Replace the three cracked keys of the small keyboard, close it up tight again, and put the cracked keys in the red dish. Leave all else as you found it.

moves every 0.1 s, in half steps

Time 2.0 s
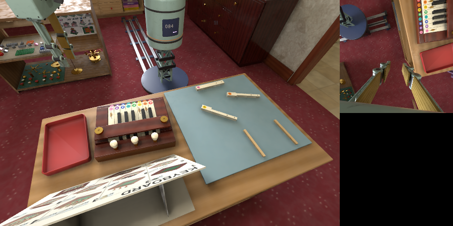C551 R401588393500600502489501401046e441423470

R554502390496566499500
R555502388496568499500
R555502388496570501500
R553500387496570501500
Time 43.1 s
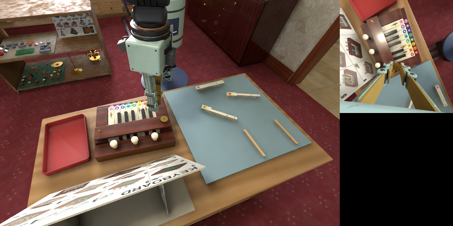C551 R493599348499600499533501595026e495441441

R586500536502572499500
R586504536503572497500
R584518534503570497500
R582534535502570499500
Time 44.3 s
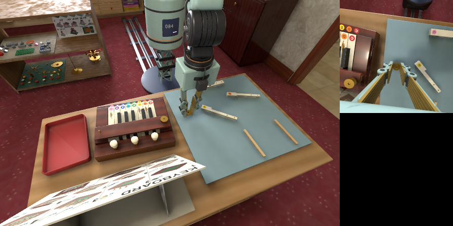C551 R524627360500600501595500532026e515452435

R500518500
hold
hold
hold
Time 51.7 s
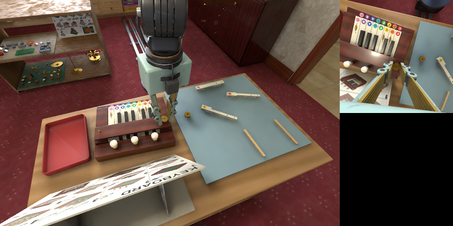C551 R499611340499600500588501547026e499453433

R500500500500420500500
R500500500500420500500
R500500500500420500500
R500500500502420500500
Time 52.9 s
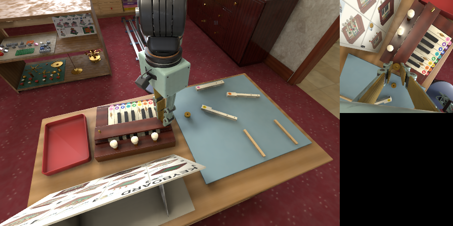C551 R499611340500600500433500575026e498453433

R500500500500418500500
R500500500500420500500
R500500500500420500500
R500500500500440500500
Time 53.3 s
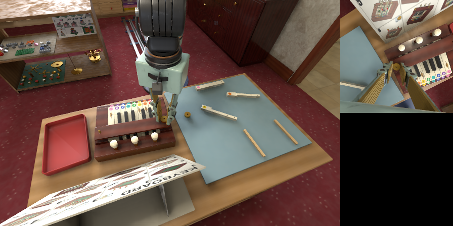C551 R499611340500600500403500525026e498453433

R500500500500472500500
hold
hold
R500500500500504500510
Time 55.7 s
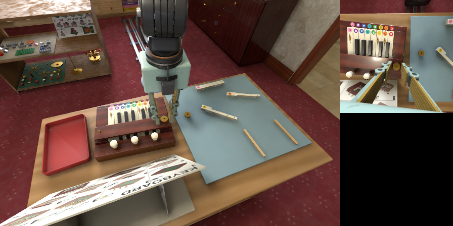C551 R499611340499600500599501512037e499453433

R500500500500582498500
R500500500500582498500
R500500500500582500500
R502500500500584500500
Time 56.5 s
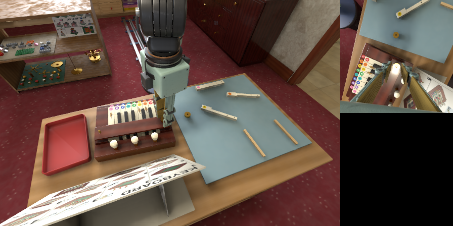C551 R499611340500600500543500410037e498453433

R500500500500582500500
R500500500500582500500
R500500500500584500500
R500500500500582500500
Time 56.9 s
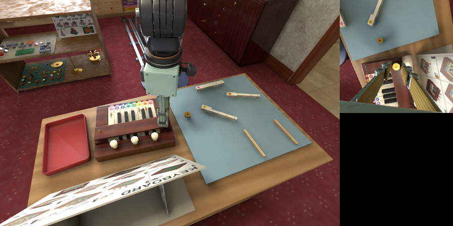C551 R499611340500600500483500402037e498453433

R500500500500582500500
R500500500500582500500
R500500500500582500500
R500500500500582500500
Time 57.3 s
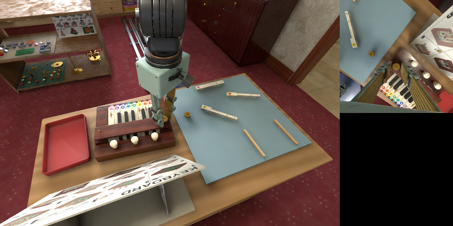C551 R499611340500600500429500429037e498453433

R500500500500582500500
R500500500500582500500
R500500500500572500480
R500500500500538500500
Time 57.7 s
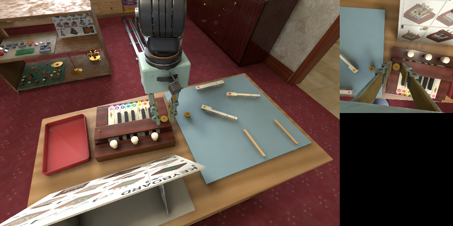C551 R499611340500600500403500477030e498453433

R500500500500496500500
R500500500500456500500
R500500500500428500500
R500500500500416500500
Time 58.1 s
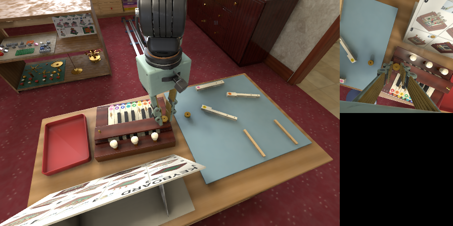C551 R499611340500600500417500444026e498453433

R500500500500416500500
R500500500500418500500
R500500500500418500500
R500500500500418500500
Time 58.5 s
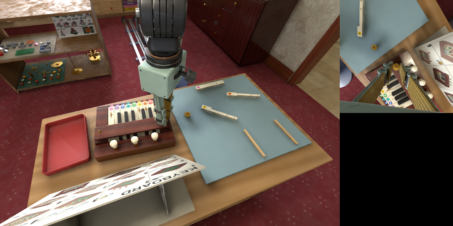C551 R499611340500600500465500406026e498453433

R500500500500416500500
R500500500500416500500
R500500500500418500500
R500500500500418500500
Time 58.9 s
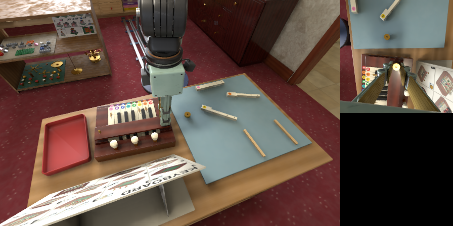C551 R499611340500600500526500403026e498453433

R500500500500418500500
R500500500500418500500
R500500500500418500500
R500500500500416500500
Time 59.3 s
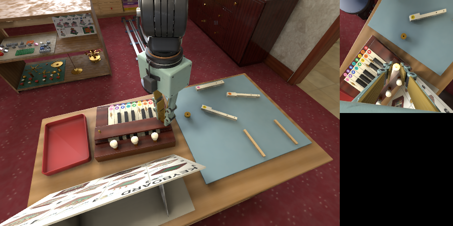C551 R499611340499600500577501436026e499453433

R500500500500418500500
R500500500500418500500
R500500500500418500500
R500500500500418500500
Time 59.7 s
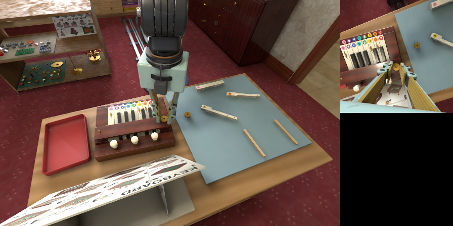C551 R499611340499600500600501493026e499453433

R500500500500418500500
R500500500500416500500
R500500500500416500500
R500500498500418500500
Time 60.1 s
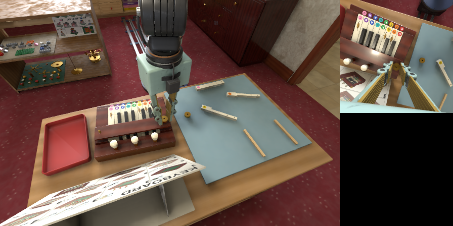C551 R499611340500600500585501552026e499453433

R500500498500418500500
R500500498500418500500
R500500500500416500500
R500500500500418500500
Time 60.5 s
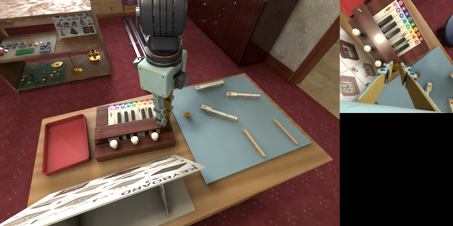C551 R499611340500600499539501592026e498453433

R500500500500418500500
R500500500500418500500
R500500500500418500500
R500500500500416500500
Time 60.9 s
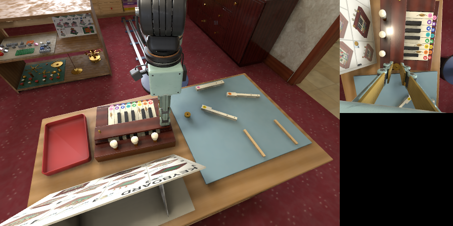C551 R499611340500600499479501598026e498453433

R500500500500416500500
R500500500500418500500
R500500500500418500500
R500500500500418500500
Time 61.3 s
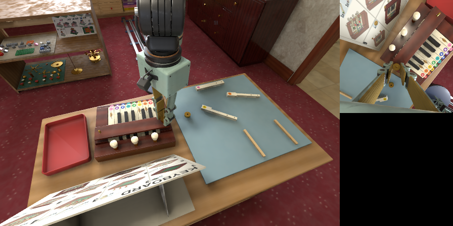C551 R499611340501600500426501567026e498453433

R500500500500418502500
R500500500500418502500
R500500500500432500500
R500500500502464500500
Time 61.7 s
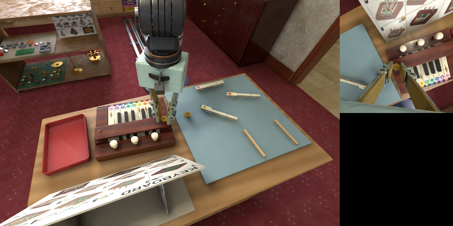C551 R499611340501600500402501520026e498453433

hold
hold
R500500500500504500510
R500500500500512500500
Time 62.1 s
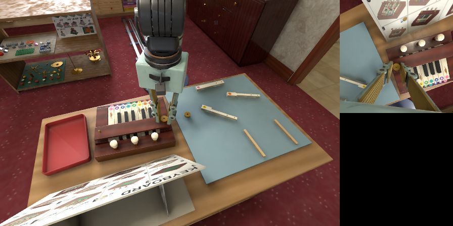C551 R499611340501600500402501521034e498453433

R500500500500540500500
R500500500500568502500
R500500500500580502500
R502500500500582500500
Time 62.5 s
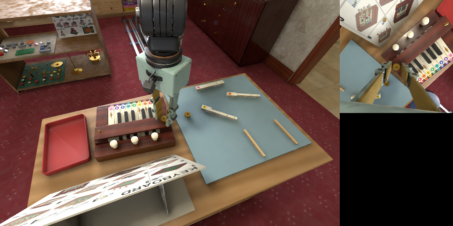C551 R499611340500600500423500564036e498453433

R500500500500584500500
R500500500500584500500
R500500500500582500500
R500500500500582500500
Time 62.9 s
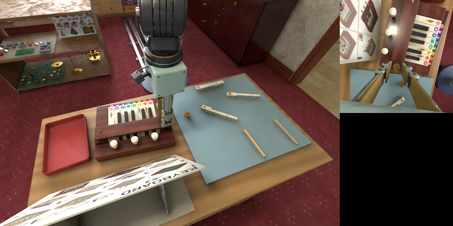C551 R499611340500600500475500597036e498453433

R500500500500582500500
R500500500500582500500
R500500500500582500500
R500500500500582500500
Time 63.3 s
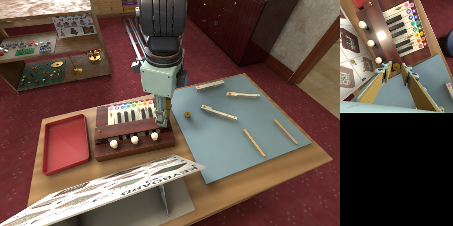C551 R499611340500600500536500593036e498453433

R500500500500584500500
R500500500500582500500
R500500500500582500500
R500500500500582500500
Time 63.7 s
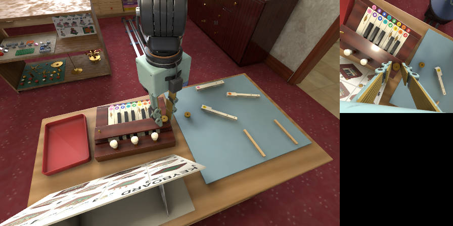C551 R499611340500600500584500555036e498453433

R500500500500582500500
R500500500500582500500
R500500500500584500500
R500500500500584500500
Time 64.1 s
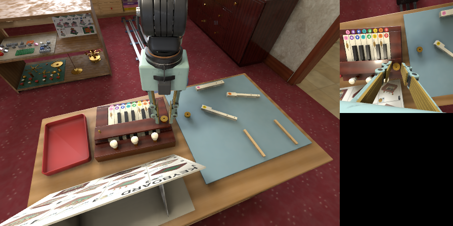C551 R499611340500600500600500496036e498453433

R500500500500582500500
R500500500500582500500
R500500500500582500500
R500500500500582500500
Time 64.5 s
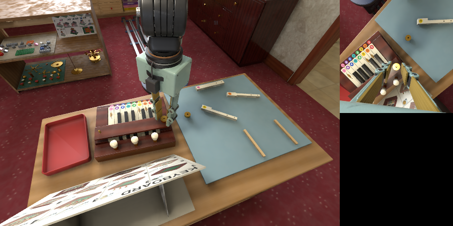C551 R499611340500600500579500439036e498453433

R500500500500582500500
R500500500500582500500
R500500500500582500500
R500500500500582500500
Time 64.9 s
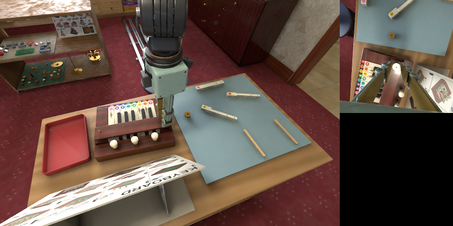C551 R499611340500600500529500404036e498453433

R500500500500582500500
R500500500500584500500
R500500500500584500500
R500500500500582500500
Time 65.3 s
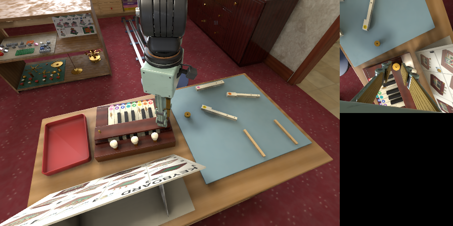C551 R499611340500600501468501405036e498453433

R500500500498582500500
R500500500498582500500
R500498502500582500500
R500500500500582500500
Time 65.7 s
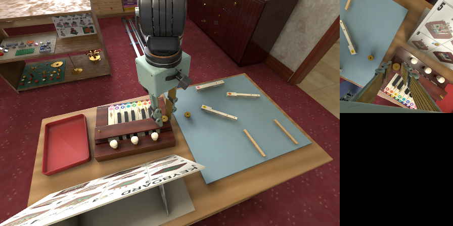C551 R499611340500600500419500442036e498453433

R500500500500582500500
R500500500500570500480
R500500500500538500500
R500500500500498500500
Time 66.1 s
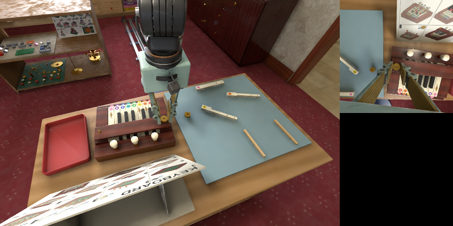C551 R499611340500600500403500477027e498453433

R500500500500456500500
R500500500500428500500
R500500500500416500500
R500500500500416500500
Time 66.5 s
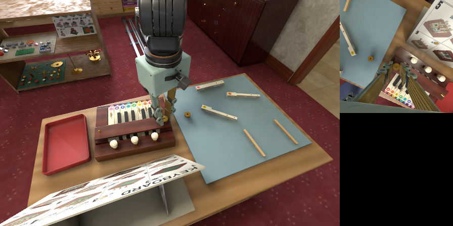C551 R499611340500600500427500432026e498453433

R500500500500418500500
R500500500500418500500
R500500500500416500500
R500500500500416500500
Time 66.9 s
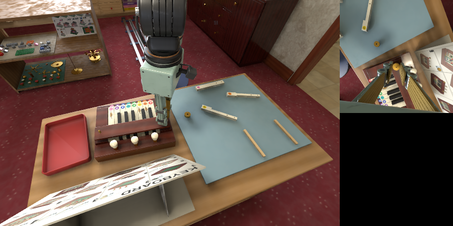C551 R499611340500600500480500402026e498453433

R500500500500418500500
R500500500500418500500
R500500500500418500500
R500500500500418500500
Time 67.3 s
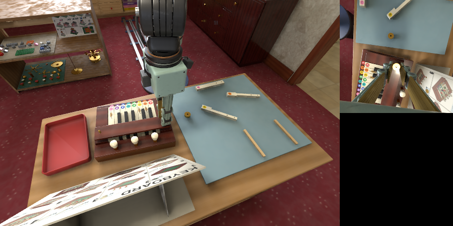C551 R499611340500600500540500408026e498453433

R500500500500416500500
R500500500500416500500
R500500500500418500500
R500500500500418500500
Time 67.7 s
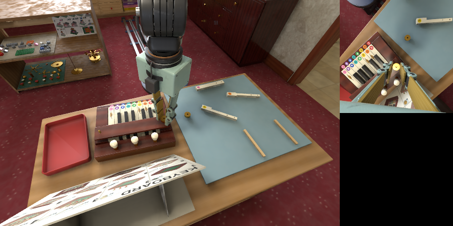C551 R499610340500600500586500449026e498453433

R500500500500418500500
R500500500500418500500
R500500500500418500500
R500500500500416500500
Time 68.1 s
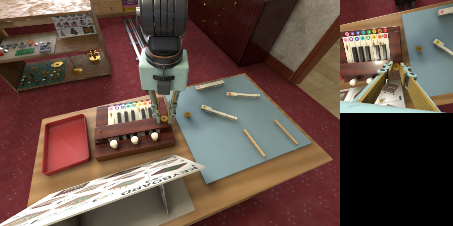C551 R499610340500600500600500508026e498453433

R500500500500416500500
R500500500500418500500
R500500500500418500500
R500500500500418500500
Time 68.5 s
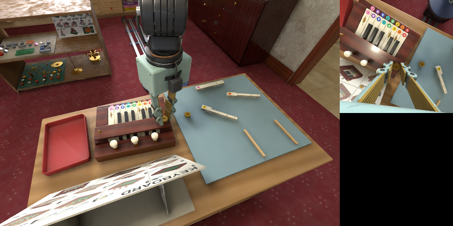C551 R499610340500600500576500565026e499453433

R500500500500418500500
R500500500500418500500
R500500500500416500500
R500500500500418500500
